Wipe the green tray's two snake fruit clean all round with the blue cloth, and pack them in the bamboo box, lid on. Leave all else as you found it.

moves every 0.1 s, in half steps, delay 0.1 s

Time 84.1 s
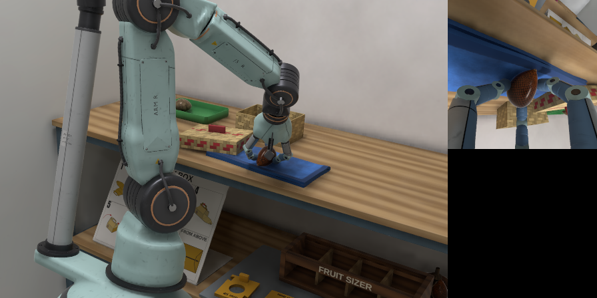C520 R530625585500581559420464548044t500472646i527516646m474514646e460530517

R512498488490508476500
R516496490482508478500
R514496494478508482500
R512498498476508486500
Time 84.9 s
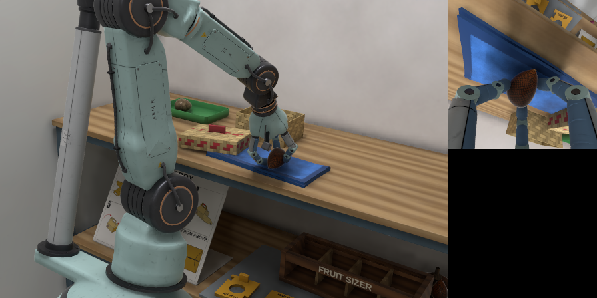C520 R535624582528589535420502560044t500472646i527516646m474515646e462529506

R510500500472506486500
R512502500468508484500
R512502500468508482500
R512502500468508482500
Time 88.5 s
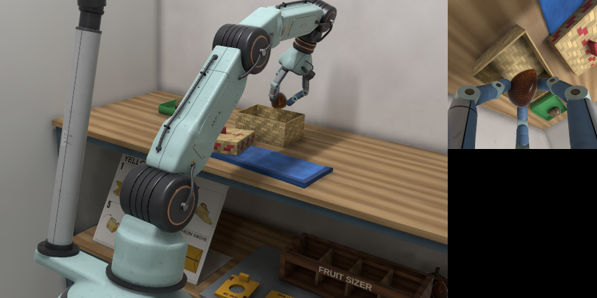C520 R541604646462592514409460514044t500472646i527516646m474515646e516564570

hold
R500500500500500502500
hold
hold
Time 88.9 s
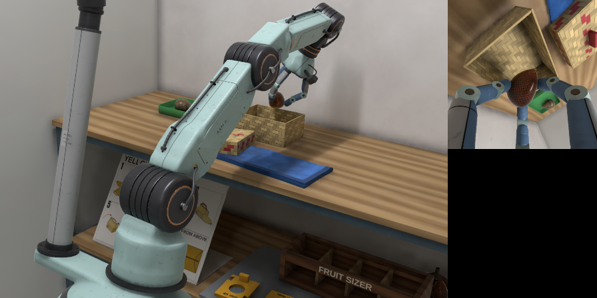C520 R541605649457589514411455512044t500472646i527516646m474515646e518568572

R500502498
hold
R494512502
R482532510502498500500
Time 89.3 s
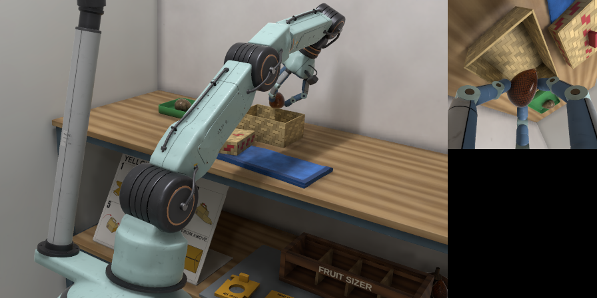C520 R541605649457589514412455512044t500472646i527516646m474515646e517567571

R472548514
R472554512
R474554510
R476550508
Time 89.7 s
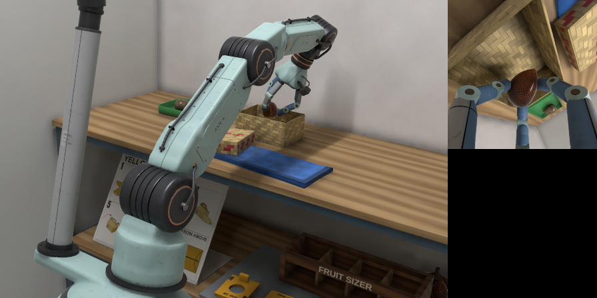C520 R535616651456589515412455511044t500472646i527516646m474515646e513563570

R478542506
R484530504500500500500
R492518502
hold
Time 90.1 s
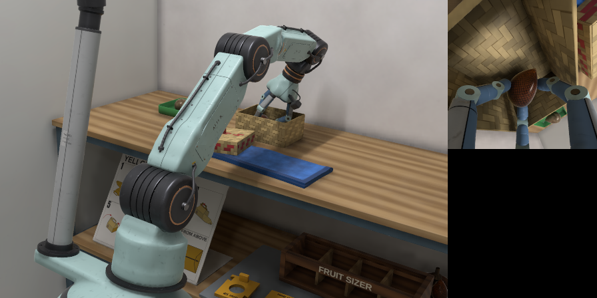C520 R531624652456589515412454511044t500472646i527516646m474515646e512562570

hold
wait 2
R500500500t500509498i490494497m509494497
Rt500503499i497498499m503498499
Rt500499500i501501500m499501500
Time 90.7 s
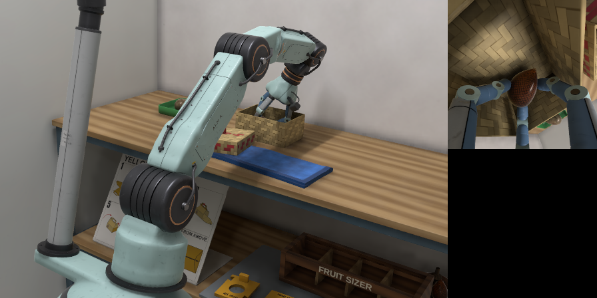C520 R531625652456589515412454511044t500472647i527516646m474515646e512562570

Rt500497500i503502500m497502500
Rt500497500
hold
Rt500497500i500499500
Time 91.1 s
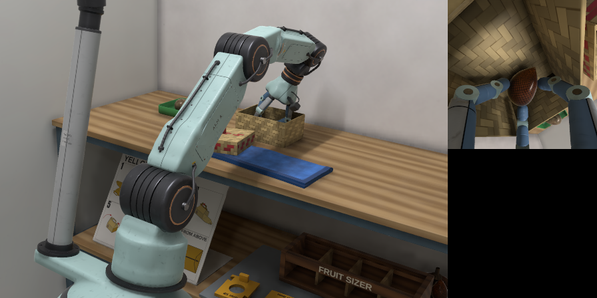C520 R531625652456589515412455511050t500468647i530518646m472517646e512562570

hold
R502496500i499499500
R510476496
R522454492
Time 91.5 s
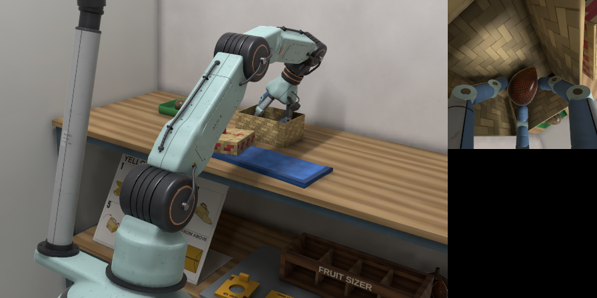C520 R531624652456589515412455511052t500466647i530517646m471517646e512562570

R530440490
R532436490m499500500
R528442490i501500500
R522456492
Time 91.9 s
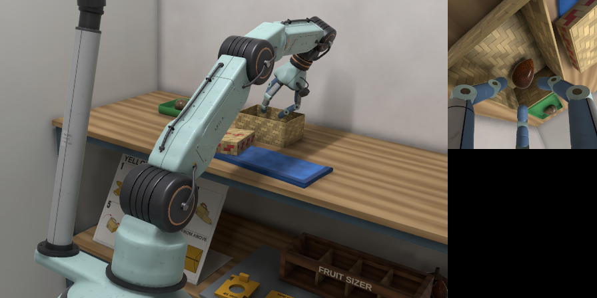C520 R538611650456589515411455511052t500466647i529517646m471517646e516565571

R512474496
R504494500
hold
R500500500
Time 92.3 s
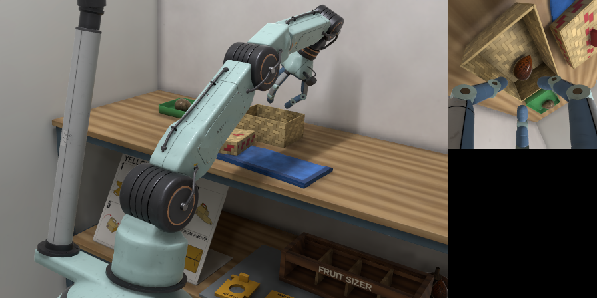C520 R540606649456589515412455511053t500466647i530517646m470517646e517568572

R496498502t500494500i505503500m495503500
R472492518498510500500t500488500i510506500m490506500
R444486536496520500500
R424486545496526500500
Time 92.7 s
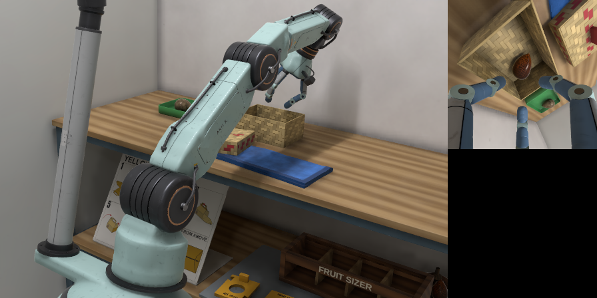C520 R536605652457589516412455516066t500458647i536520646m465520646e514565572

R418490551494530502500
R414492555494532502500
R412496557494532502500
R412498555496530502500
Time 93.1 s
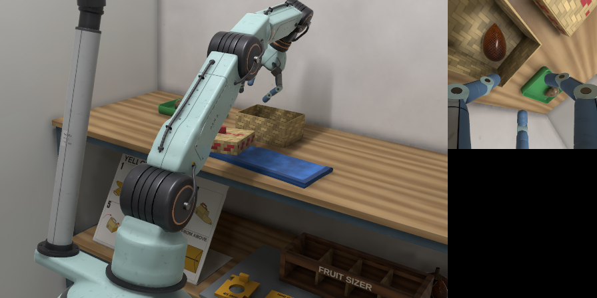C520 R518603664461589521419455537075t500454647i540523646m461523646e504561574

R412500555496530504500
R412500555496532504500
R412502555496532504500
R412506555496532504500
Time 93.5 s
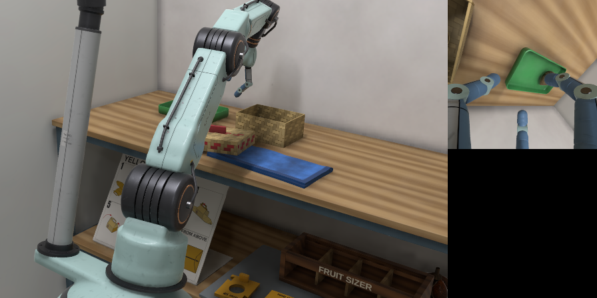C520 R498603676464590527431456557075t500454647i540523646m461523646e495561578

R414510555496532504500
R418520553496530504500
R422530551498528504500
R434538544498524504500
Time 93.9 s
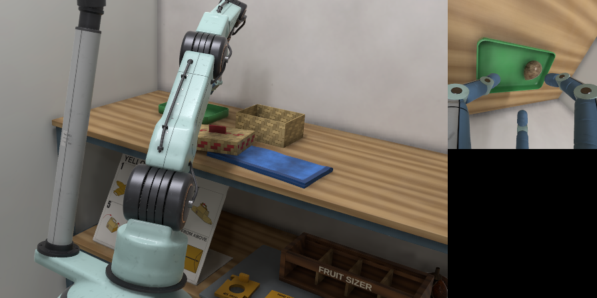C520 R479606688469590531447457573075t500454647i540523646m461523646e486567585

R452536530500518504500
R474522516
hold
R500500500500500500500
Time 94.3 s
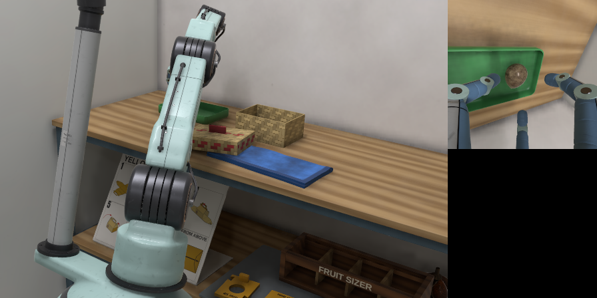C520 R471612694471589534456456578075t500454647i540523646m461523646e483568586

hold
hold
R504522504500494500500t500505500i496498500m504498500
R504544508500490500500
R500550510500490500500t500505499i496498500
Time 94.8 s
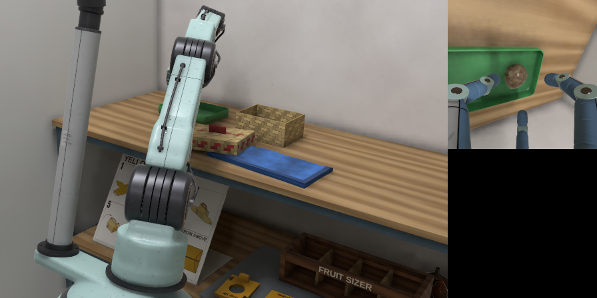C520 R471615694470589533454456577072t500456647i539522646m462522646e484570588

R496542510500494500500t500505500i496498500m504498500
R492534510t500505500i496498500m504498500
R492524508500498500500t500504500i496498500m504498500
R496514504t500505500i496497500m504498500
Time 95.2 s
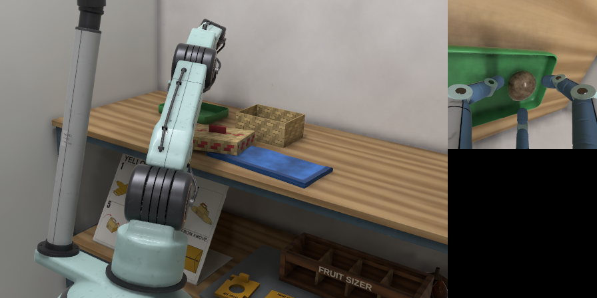C520 R470624696468589532451456575061t500462647i534520646m466520646e484574590

Rt500505500i496497500m504498500
R500500500t500505500i496497500m504497500
Rt500505500i496498500m504497500
Rt500505500i496498500m503498500
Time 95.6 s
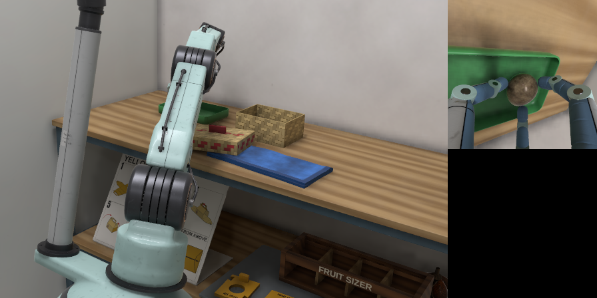C520 R469625697468589531451456575051t500468647i530517646m471517646e484574590

Rt500505500i496498500m504498500
Rt500501500i499499500m501499500
Rt500504498i494496498m506496498
Rt500509497i488493496m511493496
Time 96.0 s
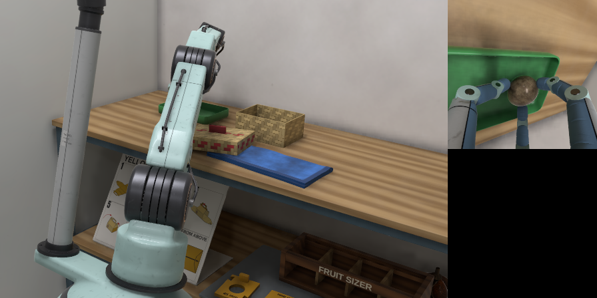C520 R469625697468589531451456575047t500470647i528516647m472516647e484574590

Rt500511496i486492495m514492495
Ri487492495
R502496500
R508470492
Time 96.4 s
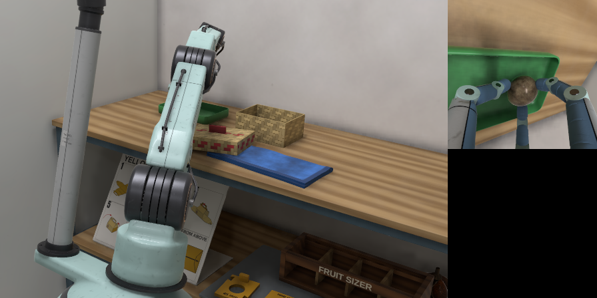C520 R469625697468589531451456575042t500472646i526515646m475515646e484574590

R514444484
R520426470502500498500
R526424458502500496500
R532434438504498492500
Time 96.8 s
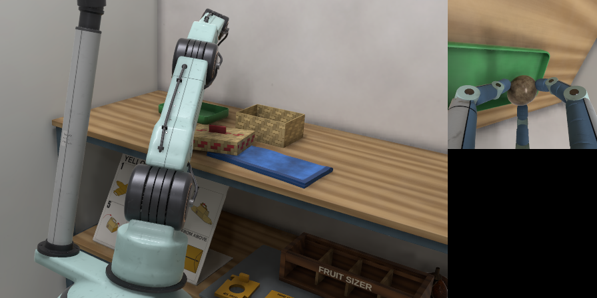C520 R474611691470590532450456575042t500472646i525515646m475515646e485566584

R539450422506496490500
R541468412508496488500
R545482408510496488500i489491496m510493496
R545492404508496488500
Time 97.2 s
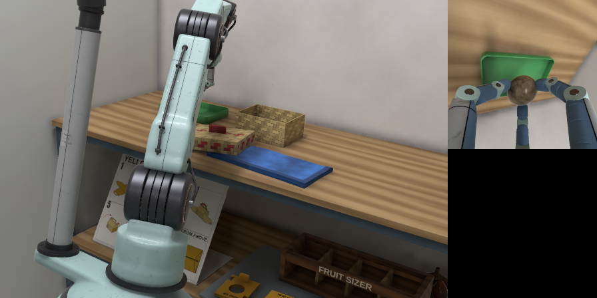C520 R483603672476589538444455570042t500472646i525515646m475515646e487546562

R547498404508496486500
R545500406508496486500
R545500406508496488500
R545500406508496488500
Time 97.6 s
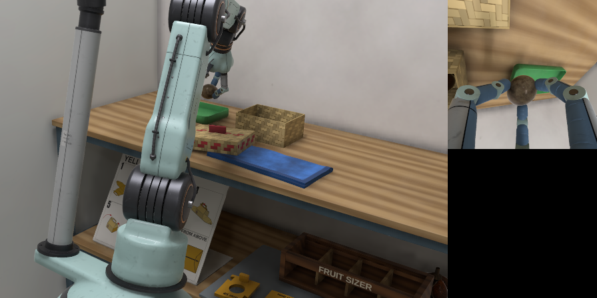C520 R494602652483588544438455565042t500471646i525515646m475514646e486535540

R545500406508496488500
R545500406508496488500
R547500406510496488500
R545500406510496488500
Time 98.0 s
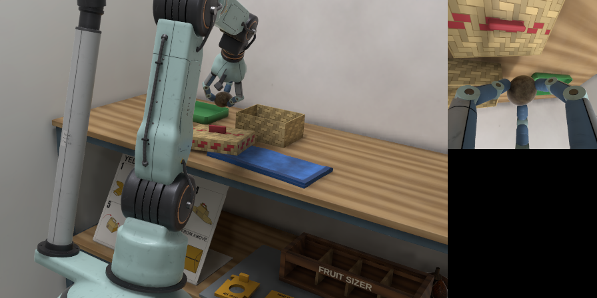C520 R504603631489585551432456559042t500471646i525515646m475514646e481530520

R545502406510496488500t500510496i490491495
R545506408510496488500
R547510408510496490500
R545522408510496490500
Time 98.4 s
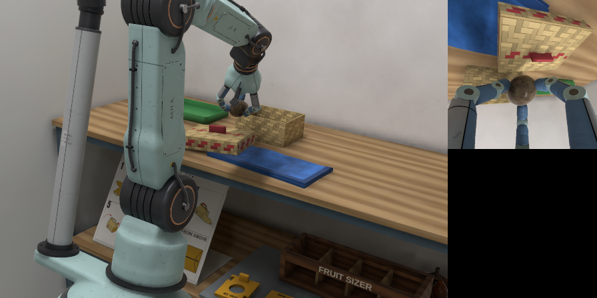C520 R514604611494581559427456553042t500471646i525514646m475514646e467529507

R543536412508496490500
R539556426508496490500
R530572442508498494500
R518568462512498496500
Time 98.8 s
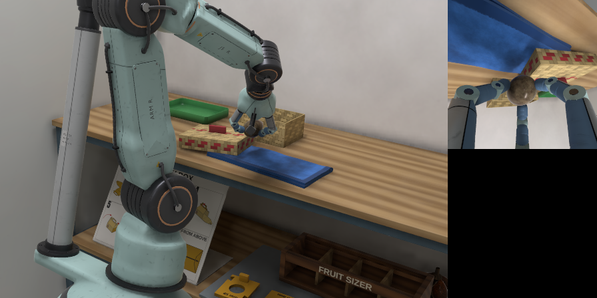C520 R522615594497576565423457547042t500471646i526514646m475514646e458530511

R508550480514498498500
R504526492510500498500
R502508498
hold
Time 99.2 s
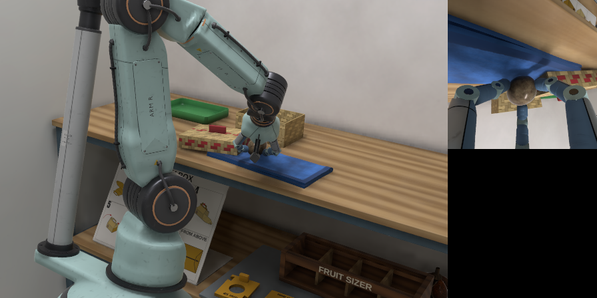C520 R523622592498571571423454544042t500471646i526514646m475514646e460530515

Ri491491496m509492496
R500500500
R504512496
R512522492498500500500
R522516486496500502500
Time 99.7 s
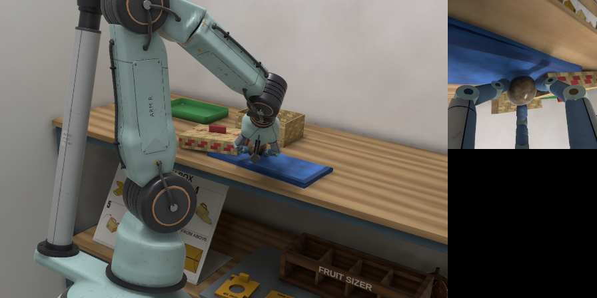C520 R524624591498571570423454544042t500471646i526514646m475514646e462530517

R526504482494498506500
R524498488486496510500
R520498498476494514500
R518498504472492516500
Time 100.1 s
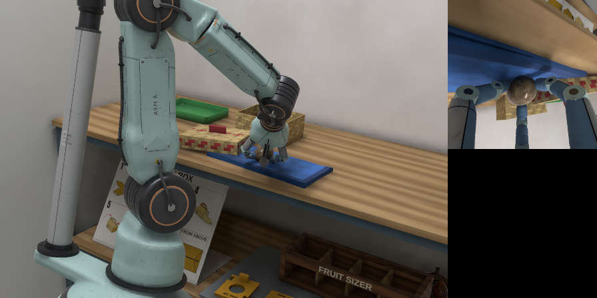C520 R529625588492576564424454546042t500471646i526514646m475514646e468529521

R516498506470492518500
R516500506468492518500
R514500506468492518500
R514500508470492520500
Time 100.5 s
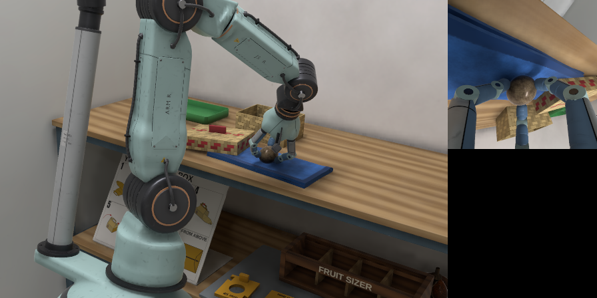C520 R532625589478587543427456552042t500471646i526514646m475514646e479530526

R514500508470492520500
R514500508470492520500
R514500508470492518500
R514502508472492518500
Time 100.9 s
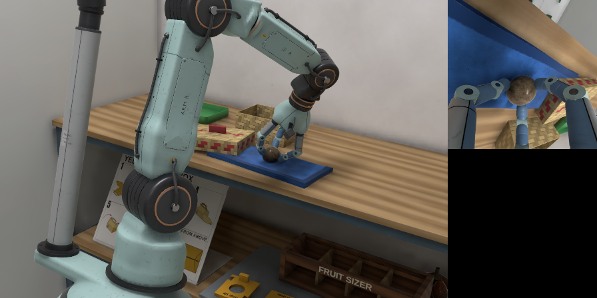C520 R535625590463591520430458558042t500471646i526514646m475514646e493534535

R514502508470492520500
R514502508470492522500
R514502506472492520500
R514500500472492508500
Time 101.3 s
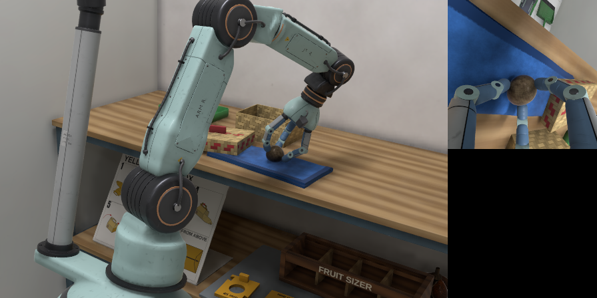C520 R538624591449586497432462563042t500471646i527513646m475514646e505542544

R516500496474494496500t500511496m507491496
R516500490480494484500
R514500486484492476500
R508500486486492470500i488493495m506490497
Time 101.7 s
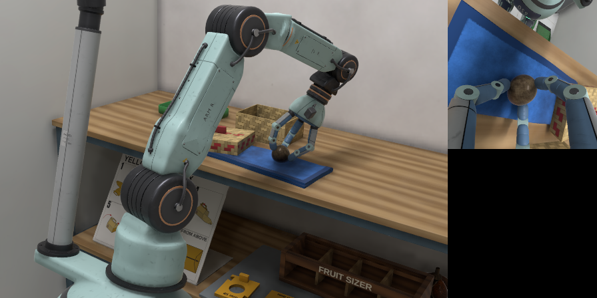C520 R541624589455587480427478565043t500471646i527513646m476515645e506543547

R504500490488494466500
R504500490488494464500
R504500490488492464500
R502502490490492466500
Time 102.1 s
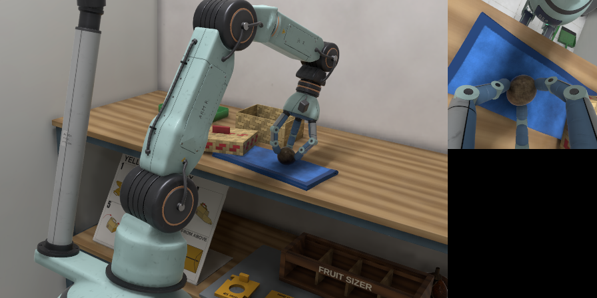C520 R543624586480593469422504562042t500471646i526514646m474514645e498539544

R502502490490494466500
R502502490488494464500i491491496
R504502492488494466500
R504502492488494466500
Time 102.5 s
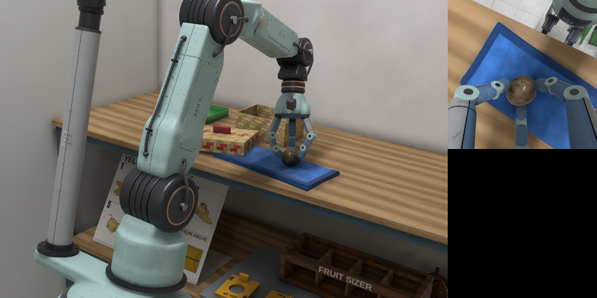C520 R545624584507592461423529557042t500471646i525514645m474513646e493537541

R504504490488492466500
R502504490488492466500
R502504490488494466500
R504506490488494466500i492491497m509493497
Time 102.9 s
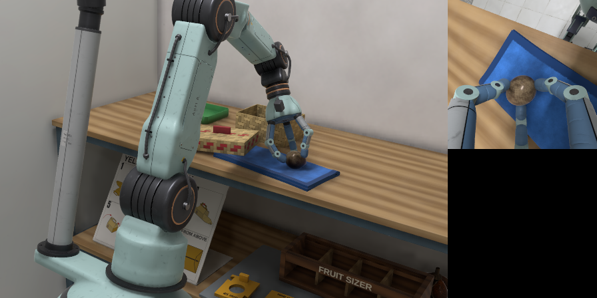C520 R546624582532583455431553549042t500471646i525514645m474513646e490535540

R504506488488494466500
R504506488486494466500
R504508490486494468500
R504508492488494472500
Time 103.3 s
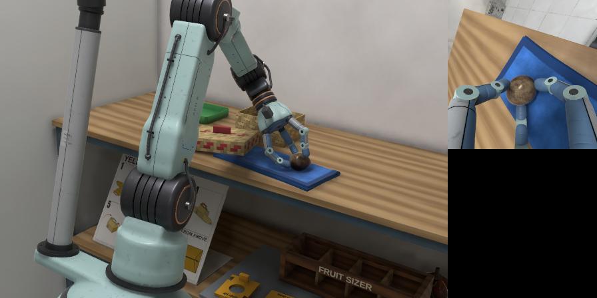C520 R548625579554567450446574540042t500471646i525514646m474513646e489536542

R504506492492496476500
R502504494496498486500
R502502498
hold
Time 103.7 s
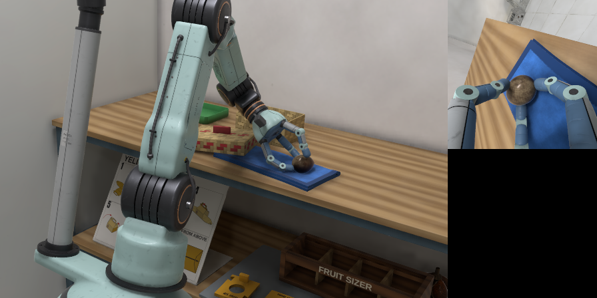C520 R549626578565556448456583535042t500470646i525514646m474513646e489537545

R500500500
Rt500508497i494493497m507495497
Rt500503499i498498499m502498499
Rt500499500i501501500m499501500
Rt500497500i503502500m497502500
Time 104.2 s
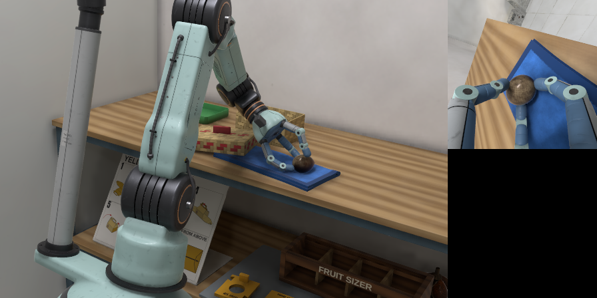C520 R549626578565556448456583535044t500469646i526514646m474513646e489537545

Rt500495500i504502500m496503500
Rt500484500i513508500m487508500
hold
Rt500491500m491507500
